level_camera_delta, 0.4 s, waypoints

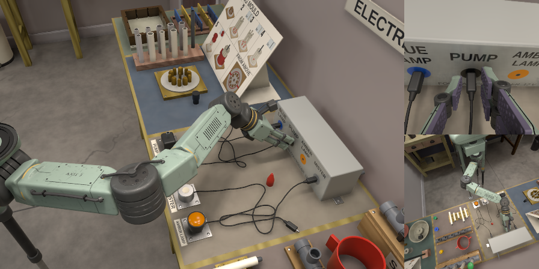R 255 779 755, 76 63 15, 26 -9 -96, 26. Base. Camera 849, 1 71 70, 100 -1 0

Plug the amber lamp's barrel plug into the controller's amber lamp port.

R484480476500508500500 B500500500
